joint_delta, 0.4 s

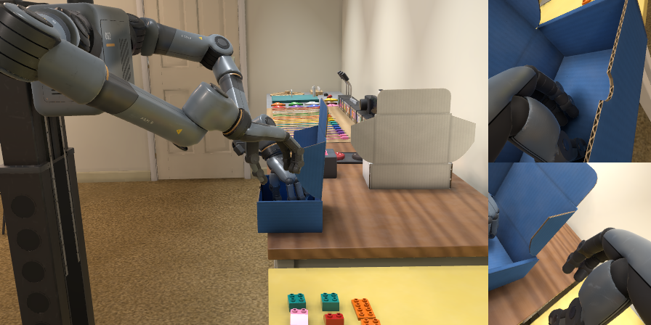R joints 30 90 -65 130 7 -22 74, 504 -193 964, 24 13 -96, 84 47 27, 48, tips 17 14 123, 26 79 125, 6 79 125, -15 79 121. L joints 67 50 -109 99 17 -19 71, 525 53 799, 1 0 -100, -68 73 0, 27, tips 17 -25 123, 25 -69 125, 6 -68 124, -14 -68 121. Torso joints 708. Base. Camera 511 -1220 1247, -7 97 -25, 100 6 -4

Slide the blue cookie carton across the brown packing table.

R499476498509497454508498t500501500i500499500m500499500r500499500 L493486494478503501496501t499497500i501492501m500500500r500500500 T499
